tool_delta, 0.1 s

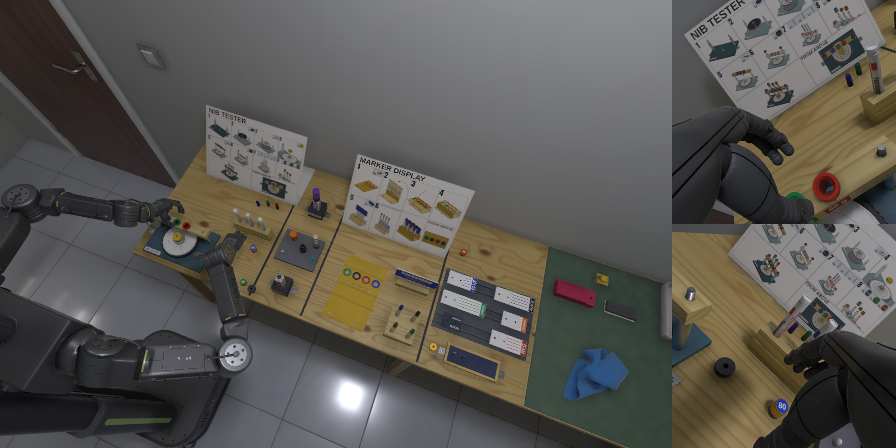R -366 1262 523, -11 99 3, 20 -1 98, 81, tips 13 -10 103, 18 89 104, 3 90 105, -11 90 102, -24 88 86. L -564 1219 626, 18 98 -5, -36 1 -93, 41, tips 13 -12 105, 20 -66 106, 5 -65 105, -9 -34 51, -19 -33 47. Base. Camera 1382, 0 90 44, 100 0 0

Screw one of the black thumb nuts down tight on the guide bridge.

R500500500 L502500492500500500499t500500500i500500500m500499500r500500501l501501502 B500500500
